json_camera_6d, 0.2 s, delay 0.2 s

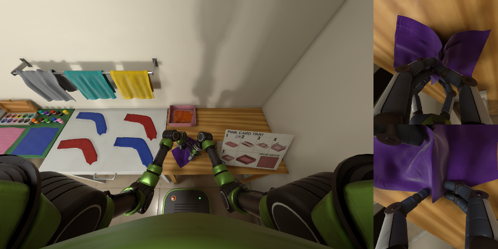R 52 235 947, -6 48 87, 67 -63 40, 27, tips 0 -21 142, 12 24 145, -12 24 144. L -18 168 949, 15 65 74, 65 -63 42, 0, tips 0 6 141, 12 -7 144, -12 -7 144. Base. Head 0 57. Camera 950, 0 -54 -84
{"right": {"position": [0.052, 0.235, 0.947], "rotation": [-0.738, -0.612, 0.284, 0.672, -0.626, 0.395], "gripper": 0.027, "thumb": [0.000, -0.021, 0.142], "index": [0.012, 0.024, 0.145], "middle": [-0.012, 0.024, 0.144]}, "left": {"position": [-0.018, 0.168, 0.949], "rotation": [-0.747, -0.414, 0.521, 0.647, -0.634, 0.424], "gripper": 0.000, "thumb": [0.000, 0.006, 0.141], "index": [0.012, -0.007, 0.144], "middle": [-0.012, -0.007, 0.144]}, "base": [0.000, 0.000, 0.000], "head": [-0.001, 1.002]}

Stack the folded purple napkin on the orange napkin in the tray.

{"right": {"position": [0.052, 0.233, 0.944], "rotation": [-0.736, -0.620, 0.270, 0.672, -0.624, 0.398], "gripper": 0.011, "thumb": [0.000, -0.014, 0.143], "index": [0.012, 0.015, 0.144], "middle": [-0.012, 0.015, 0.144]}, "left": {"position": [-0.018, 0.167, 0.949], "rotation": [-0.742, -0.394, 0.543, 0.647, -0.632, 0.426], "gripper": 0.000, "thumb": [0.000, -0.005, 0.136], "index": [0.012, 0.002, 0.140], "middle": [-0.012, 0.003, 0.140]}, "base": [0.000, 0.000, 0.000], "head": [0.000, 1.002]}
